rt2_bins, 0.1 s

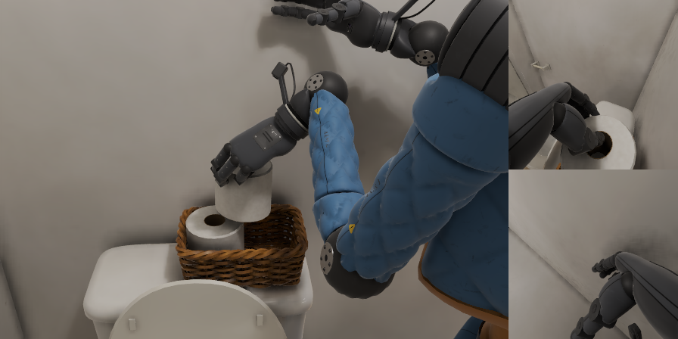R 443 30 1224, 40 91 11, 89 -42 20, 96, tips 17 -13 122, 29 106 124, 6 107 125, -18 107 121. L 501 135 944, 59 -6 -81, -3 -100 4, 21, tips 16 -26 123, 25 -66 125, 6 -63 124, -14 -43 56. Camera -73 697 1385, 59 -65 -48, -74 -67 0

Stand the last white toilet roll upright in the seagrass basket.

0 128 128 128 128 128 128 0 128 128 128 128 128 128 128 128 128 128 128 128 120 120 126 128 128 128 238 128 128 128 128 128 128 128 128 128 128 128 128
